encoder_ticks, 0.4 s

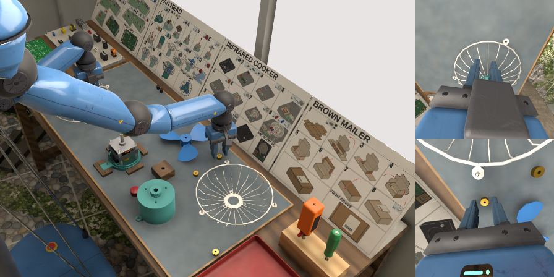R joints 3 39 42 0 -81 -78, 646 -245 41, 0 0 -100, -97 26 0, 31. L joints 2 -1 112 0 -111 -100, 420 229 97, 0 0 -100, -99 14 0, 24. Torso joints 722. Base. Camera -72 -1022 1131, 46 55 -70, 78 -62 3
2081,2495,2525,2046,1124,1164,31,2074,2035,3321,2050,790,910,24,722,0,0,2048

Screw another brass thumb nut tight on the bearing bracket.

2081,2506,2479,2046,1161,1164,31,2074,2035,3321,2050,790,910,24,723,0,0,2048
